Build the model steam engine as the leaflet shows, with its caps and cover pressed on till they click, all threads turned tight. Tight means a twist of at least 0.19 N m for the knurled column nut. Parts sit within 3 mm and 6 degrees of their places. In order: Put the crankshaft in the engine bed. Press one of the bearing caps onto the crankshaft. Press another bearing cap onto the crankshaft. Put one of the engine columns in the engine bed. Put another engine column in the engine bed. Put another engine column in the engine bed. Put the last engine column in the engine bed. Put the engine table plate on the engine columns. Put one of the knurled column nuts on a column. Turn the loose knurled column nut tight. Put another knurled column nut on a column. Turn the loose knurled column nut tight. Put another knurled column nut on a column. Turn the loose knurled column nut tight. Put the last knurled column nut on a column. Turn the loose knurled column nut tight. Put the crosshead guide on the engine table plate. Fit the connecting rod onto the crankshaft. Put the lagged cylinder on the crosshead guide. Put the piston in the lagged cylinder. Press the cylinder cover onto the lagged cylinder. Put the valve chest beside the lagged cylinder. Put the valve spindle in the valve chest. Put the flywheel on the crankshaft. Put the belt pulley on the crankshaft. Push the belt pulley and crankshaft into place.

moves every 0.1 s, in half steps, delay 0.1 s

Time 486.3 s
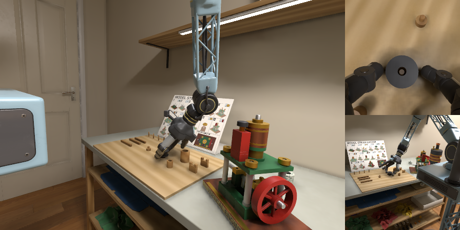C508 R494564421449582526546500589058t500458676i530625657m500539678r470625657e506404355

Rt500509500i500501499m500487501r500501499
Rm500488502
Ri500501499m500487501
Rm500486499
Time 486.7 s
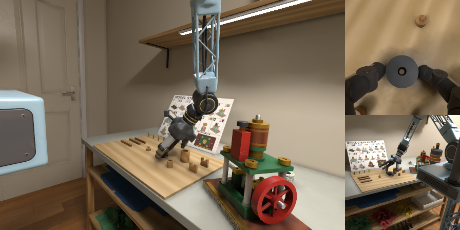C508 R494564421449582526546500589045t500463676i530625656m500531679r470626656e506404355

Rt500505499m500484498
Rt500509499m500484498
Rt500512498
Rt500515497
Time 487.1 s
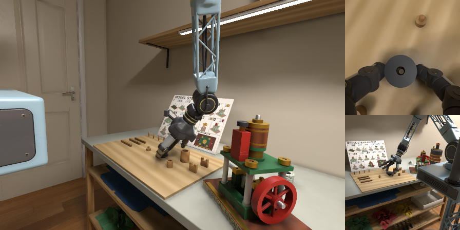C508 R494564421449582527546500589041t500464676i530626656m500528681r470626656e506404355

Rt500516496
R500502500t500518495
hold
hold
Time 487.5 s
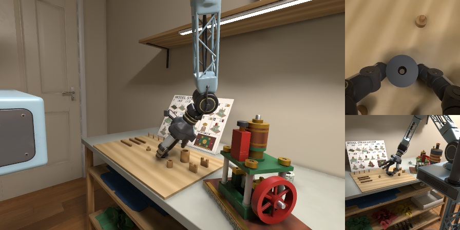C508 R494563421449582527546500589040t500467676i530626656m500530682r470626656e506404355

R500498500
R500494500
R500486500
R500478500
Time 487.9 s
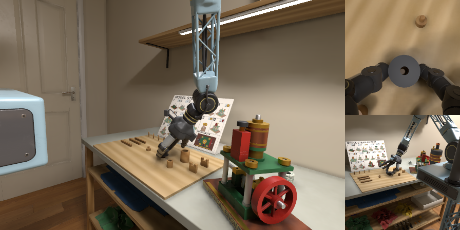C508 R494563421449582526546500589039t500469676i530626656m500532683r470626656e506403355

R500474500
R500476500
R500484500
hold
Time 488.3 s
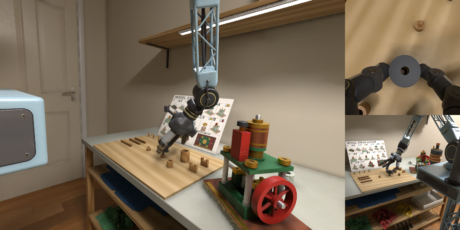C508 R494558421449582527546500589039t500470675i530626656m500533683r470626656e504400354

hold
R513486495494506489500
R529468487488514479500
R542452481480520469500e419428499
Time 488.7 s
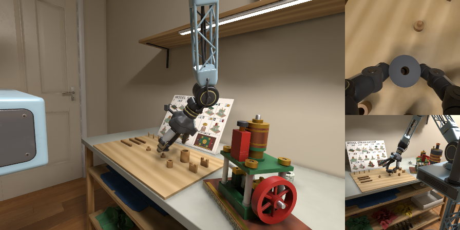C508 R496557421452584526548501588039t500470675i530626656m500533683r470626656e501397354

R553446475474526463500e408428499
R557448475471526461500e403438509
R555456476472522463500e407456525
R553464477471522466500e411470536
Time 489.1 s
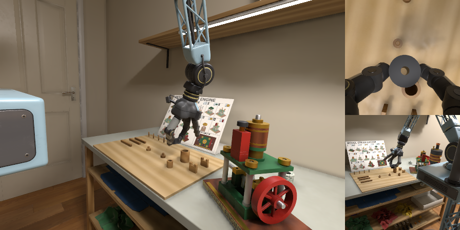C508 R507547416478596517563501578039t500470675i530626656m500533683r470626656e484383354

R557468475467522467500e418486544
R558474471465522466500e428500553
R561480470463524467500e439514560
R563490463456526467500e455532571
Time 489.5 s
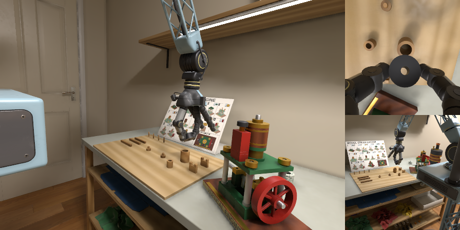C508 R519541410502600497575501566039t500470675i530626656m500533683r470626656e468380361

R569498456449528465500e470552583
R567510451447530466500e485572590
R559524445444530467500e508590588
R549534440443526471500e524604585
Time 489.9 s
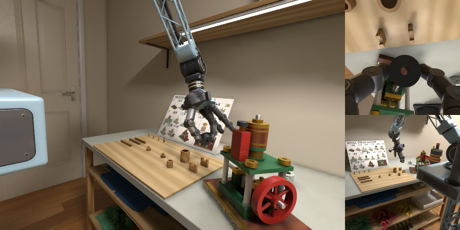C508 R533540400519591462587502548039t500470675i530626656m500533683r470626656e462389377

R539540444449522476500e519610582
R529538451457518481500e510600571
R518530462471510489500
R513526466483506495500
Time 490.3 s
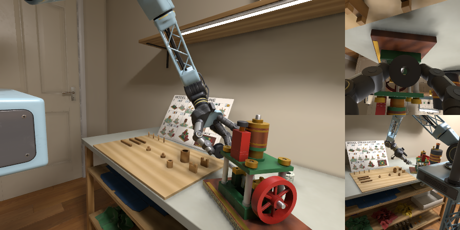C508 R542547387523567430595501532039t500470675i530626656m500533683r470626656e467410393

R509524467
R508520474
R504510486499498498500
hold
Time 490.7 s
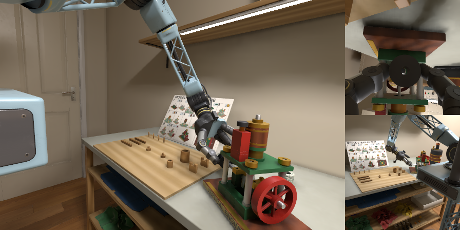C508 R544552381522562424596501529039t500470675i530626656m500533683r470626656e469417396

hold
hold
R503500490
R506500481
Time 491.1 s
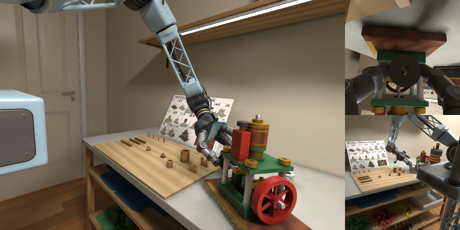C508 R544553380523561425595500530039t500470675i530626656m500533683r470626656e469417396

R504500482
R502500489
R501500496
R501500496
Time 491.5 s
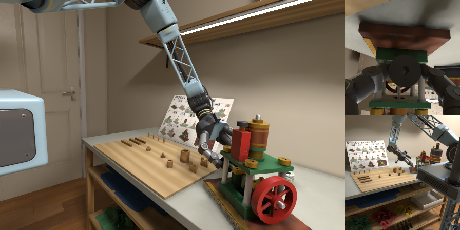C508 R545553377523561425595500530039t500470675i530626656m500533683r470626656e469416396

R501498497
hold
hold
R500500500
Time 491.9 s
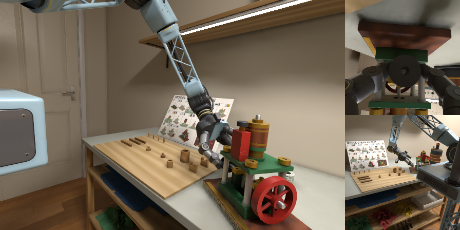C508 R545553377523561425595500530039t500470675i530626656m500533683r470626656e469416395

R501500497
R503500484
R506498470
R508498468
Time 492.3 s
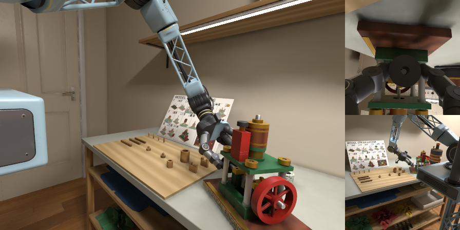C508 R545553375523561425595500530039t500470675i530626656m500533683r470626656e470416395

R506500470
R505500479
R504498486
R502500489
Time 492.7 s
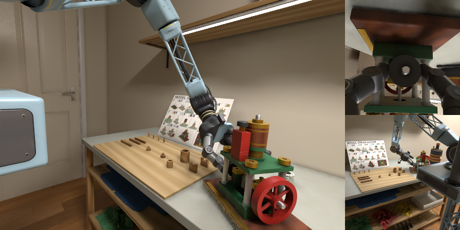C508 R547553369524561425595500530039t500470675i530626656m500533683r470626656e471415394

R502500489
R502498489
hold
hold
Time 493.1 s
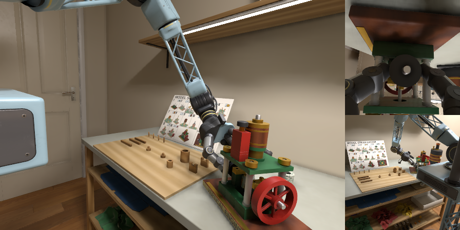C508 R547553369524562425595500530039t500471675i530626656m500533683r470626656e471414394

R502500495
R501500497
R500498500500500500500
R501498502
R499500504
R499500504
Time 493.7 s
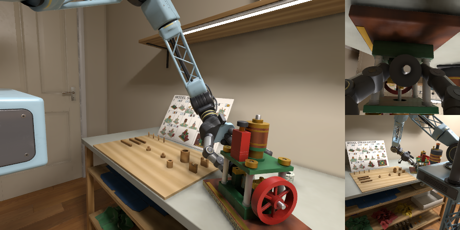C508 R547553369524562425595500530039t500471675i530626656m500533683r470626656e471414394

R499500504
hold
R499498498
R501498496
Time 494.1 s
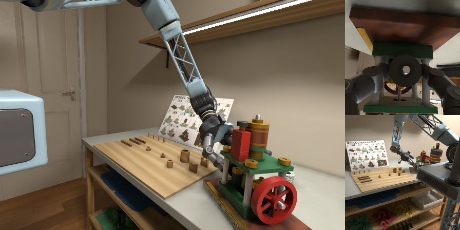C508 R547553369524562425595500530039t500471675i530626656m500533683r470626656e471415394

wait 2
R500500500
hold
Rt500497501m500484497
Rt500499500m500495499
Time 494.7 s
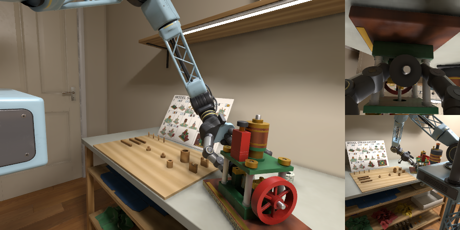C508 R547553369524562425595500530039t500471675i530626656m500533683r470626656e471415394

Rt500501500m500501500
Rt500503499
Rt500502499m500502500
Rt500500499m500501499
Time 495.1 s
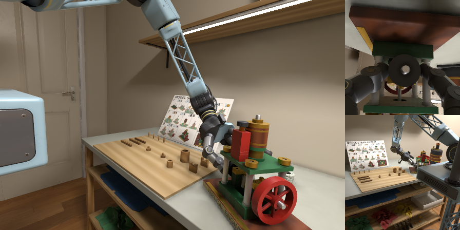C508 R547553369524562425595500530043t500468676i530626656m500535683r470626656e471415394

Rt500498499m500503499
Rt500493500m500503498
Rt500489501i500499501m500504497r500499501
Rt500488501m500504497
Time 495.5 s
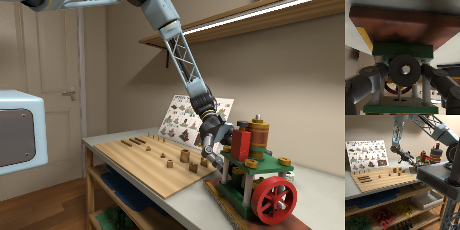C508 R547553369524562425595500530049t500465675i530626656m500537682r470626656e471415394

Rm500503497
Rm500501498
Rt500499500m500499499
Rt500501500
Rt500502500
Rt500503500
Rt500503500
R499498503t500499500m500503500
R494492519t500495500m500506500
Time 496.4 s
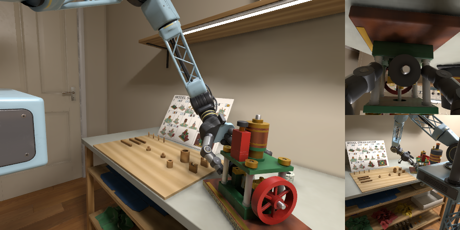C508 R547553369524562425595500530058t500457676i530625656m500539678r470625657e471415394

R489488536t500491500m500509500
R489486540503502501500t500489500m500511500
R493486539505504502500
R498484535512512504500
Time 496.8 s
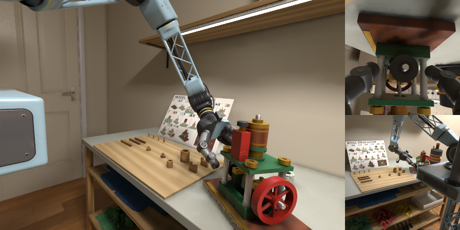C508 R545551375523562425595500530074t500450676i530625656m500548678r470625657e469414394

R500484536523524505500
R512482534532538506500
R525482529537548504500
R544488516540556500500
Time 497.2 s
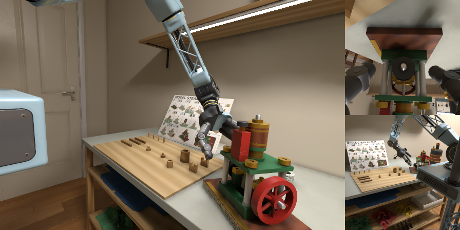C508 R545547383510573433599500514083t500446676i530625656m500552678r470625657e475409388

R559492498540560499500
R572498483540562494500
R579504472540562488500
R582506462541560483500
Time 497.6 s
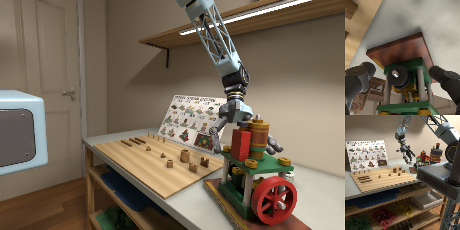C508 R556546385488589457596500472083t500446676i530625656m500552678r470625657e490405374

R586508457539556478500
R585510453536552475500
R576510458529548475500
R560506466522538479500
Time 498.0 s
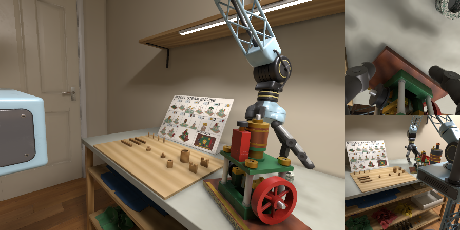C508 R574548377490599487576500435083t500446676i530625656m500552678r470625657e500401359

R542506475515528484500
R522504486507514491500
hold
hold
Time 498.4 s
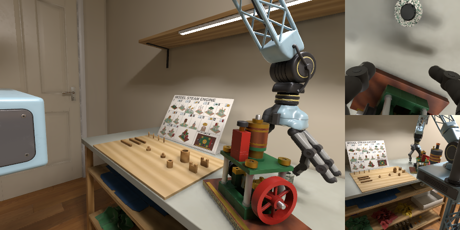C508 R583549372499600500561500421083t500446676i530625656m500552678r470625657e504399352

hold
R480502509495488504500t500502500m500498500e497500503
R457504522491474510500t500505500m500495500
R431504537483458517500t500509500m500492500
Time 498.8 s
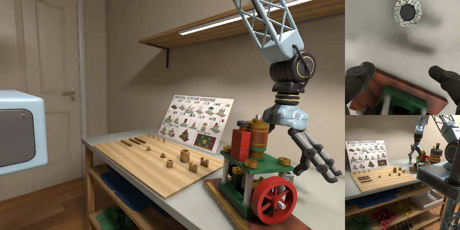C508 R582550373499600499564500423083t500446676i530625656m500552678r470625657e504399352

R413506548474448522500t500511500m500490500
R402508554466440523500t500512500m500489500
R401508550462436520500t500512500m500488500
R408508541459434515500t500512500m500488500
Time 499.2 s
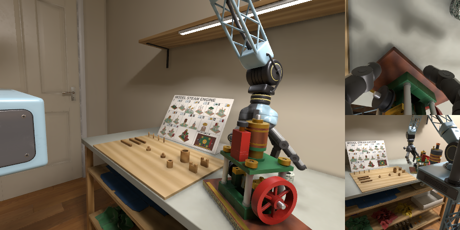C508 R565551382489597479587500451062t500456676i530625656m500541678r470625657e497401363

R419508529457436511500t500512500m500488500
R437510508455438505500t500512500m500488500
R456508484456442501500t500505499i500499501m500493498r500499501
R476506468461452499500t500517495i500494505m500475491r500496503
